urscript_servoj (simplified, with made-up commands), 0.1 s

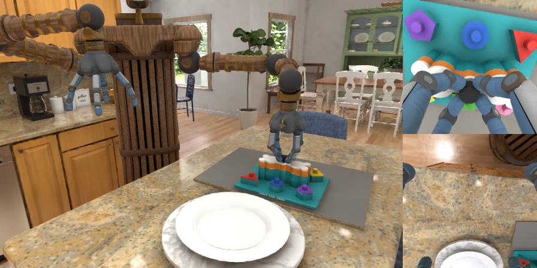R joints 48 105 -76 117 110 -95 -17, 569 -146 352, 0 0 -100, 0 100 0, 195, tips 0 -110 179, 109 0 179, 0 109 179, -109 0 179. L joints 66 89 -93 92 88 -87 124, 697 494 133, 0 -1 -100, 15 -99 0, 25, tips 0 20 179, 22 0 178, 0 -25 179, -23 1 179. Torso joints 401. Base. Camera 1589 3 543, -93 18 -31, 20 98 -3
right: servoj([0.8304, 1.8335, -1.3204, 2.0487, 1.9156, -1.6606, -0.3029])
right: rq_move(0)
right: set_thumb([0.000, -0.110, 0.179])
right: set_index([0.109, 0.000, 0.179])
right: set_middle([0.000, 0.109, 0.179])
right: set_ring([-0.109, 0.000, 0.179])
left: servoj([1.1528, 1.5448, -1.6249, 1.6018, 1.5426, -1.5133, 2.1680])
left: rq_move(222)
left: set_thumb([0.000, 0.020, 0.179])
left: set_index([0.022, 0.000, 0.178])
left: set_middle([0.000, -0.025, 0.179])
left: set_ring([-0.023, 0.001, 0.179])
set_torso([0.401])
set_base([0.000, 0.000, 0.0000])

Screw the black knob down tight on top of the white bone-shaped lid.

right: servoj([0.8301, 1.8316, -1.3236, 2.0503, 1.9124, -1.6584, -0.3024])
left: servoj([1.1507, 1.5380, -1.6225, 1.5979, 1.5365, -1.5187, 1.7564])
left: rq_move(243)
left: set_thumb([0.000, 0.007, 0.171])
left: set_index([0.006, 0.001, 0.169])
left: set_middle([0.000, -0.006, 0.169])
left: set_ring([-0.002, 0.000, 0.168])
set_torso([0.404])
set_base([0.000, 0.000, 0.0002])
